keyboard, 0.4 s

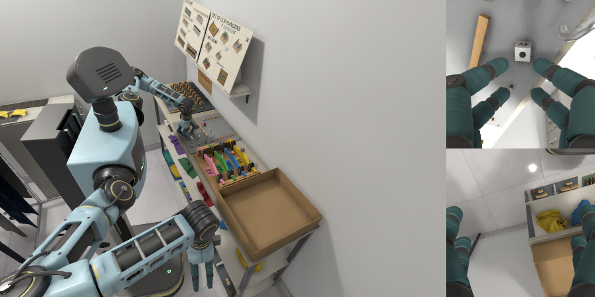R -20 659 244, 0 100 0, -20 0 98, 112, tips 19 -66 131, 19 66 131, -19 66 131, -19 -66 131. L -162 830 1035, -6 98 17, -63 10 -77, 23, tips 18 20 131, 19 -20 131, -19 -20 131, -19 19 131. Base. Camera 874, 5 67 74, 100 -7 0

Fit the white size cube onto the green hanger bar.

L> f5 x1
